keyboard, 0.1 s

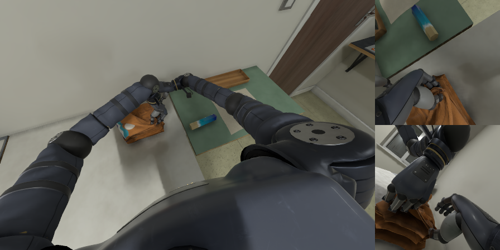R -189 531 460, -65 72 -24, -68 -69 -25, 46, tips 14 16 124, 21 77 125, 4 77 125, -13 78 122, -28 80 109. L -174 553 335, -56 77 -32, -67 -64 -38, 2, tips 15 -40 123, 22 -58 125, 4 -57 125, -13 -53 121, -27 -54 110. Base. Head -25 60. Camera 639, 0 87 50, 100 0 0

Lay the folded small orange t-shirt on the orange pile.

R> a1 r6 s1 l1 z3 L> x2
